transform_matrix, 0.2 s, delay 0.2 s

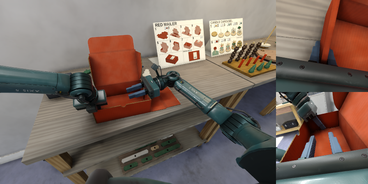R 506 -101 68, -2 99 -16, 100 2 2, 35. L 503 55 20, 43 -2 -90, -2 -100 1, 13. Base. Camera 107 -23 409, 74 -21 -64, -28 -96 0
right matrix: -0.022 1.000 -0.017 0.506 0.164 0.021 0.986 -0.101 0.986 0.019 -0.164 0.068; gripper: 0.035
left matrix: 0.902 -0.016 0.431 0.503 -0.008 -1.000 -0.020 0.055 0.431 0.015 -0.902 0.020; gripper: 0.013
base: 0.000 0.000 0.000

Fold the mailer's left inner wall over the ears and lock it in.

right matrix: -0.008 1.000 -0.028 0.505 0.144 0.029 0.989 -0.099 0.990 0.004 -0.144 0.056
left matrix: 0.898 -0.014 0.440 0.503 -0.013 -1.000 -0.006 0.058 0.440 -0.001 -0.898 -0.003; gripper: 0.012
base: 0.000 0.000 -0.001
